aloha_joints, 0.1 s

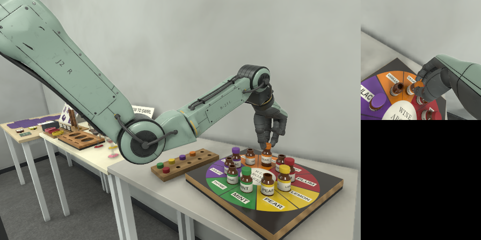R joints -10 27 87 10 -78 -16, 718 172 116, 0 0 -100, 89 46 0, 16, tips 20 37 148, 31 71 150, 8 73 149, -14 52 67. Torso joints 692. Base. Camera 307 -401 384, 19 95 -24, 97 -22 -8
[-0.181, 0.476, 1.510, 0.178, -1.367, -0.274, 0.14, 0.020, 0.037, 0.148, 0.031, 0.071, 0.150, 0.008, 0.073, 0.149, -0.014, 0.052, 0.067, 0.692, 0.000, 0.000, 0.000]

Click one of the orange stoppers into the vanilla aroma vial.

[-0.181, 0.473, 1.506, 0.178, -1.361, -0.275, 0.01, 0.022, 0.062, 0.139, 0.029, 0.059, 0.145, 0.008, 0.060, 0.144, -0.014, 0.052, 0.067, 0.692, 0.000, 0.000, 0.000]
